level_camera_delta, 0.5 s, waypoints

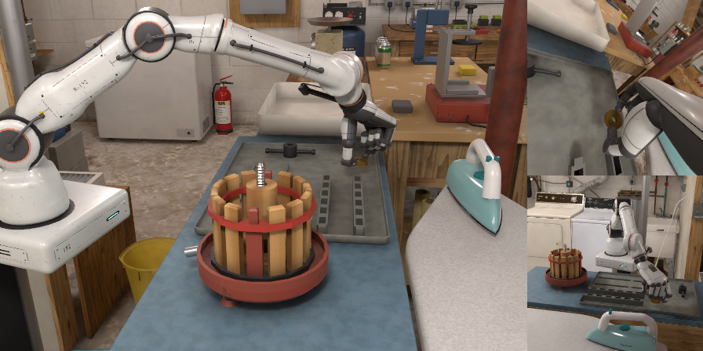R 238 497 1287, 0 100 1, 68 -1 74, 24, tips 24 35 155, 25 95 157, 10 63 89, -14 61 79, -31 60 72. Base. Camera 538, -1 38 93, 100 2 0

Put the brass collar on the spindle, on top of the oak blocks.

R462456431500499501484t501516495i502483493m500500500r500500500l501500500 B500500500
